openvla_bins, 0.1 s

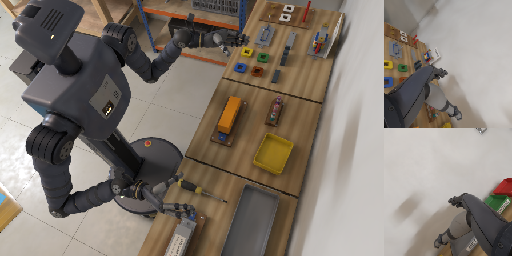R -22 195 809, 95 -32 4, 27 72 -64, 96, tips 15 -12 123, 21 106 124, 4 106 125, -13 107 122, -28 104 102. L 175 -318 1015, 73 58 -35, -68 62 -39, 96, tips 15 12 123, 21 -106 124, 4 -106 125, -13 -107 122, -28 -104 102. Base. Camera 1080, -12 -48 -87

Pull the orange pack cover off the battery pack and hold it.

128 128 128 128 128 128 255 128 128 128 128 128 128 128 128 128 128 128 128 128 128 128 128 128 128 128 128 128 255 128 128 128 126 128 128 128 142 127 128 137 129 128 130 129 128 128 128
